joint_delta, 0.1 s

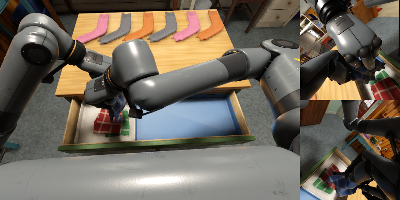R joints 63 38 -71 142 52 -67 22, 308 118 263, 14 0 -99, 0 100 0, 0, tips 16 36 125, 24 50 125, 6 51 125, -14 43 56. L joints 14 48 -11 142 85 -91 -26, 381 114 259, 2 0 -100, 1 100 0, 0, tips 16 -35 124, 24 -50 125, 6 -48 125, -14 -43 56. Torso joints 591. Base. Head -3 63. Camera 113 -4 661, 45 -3 -89, -6 -100 0

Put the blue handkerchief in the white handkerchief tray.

R487507480504474504497500t503529488i499486494m500488493r500500500 L486496480500473519487500t504472489i499514494m500512493r500500500 B500500500
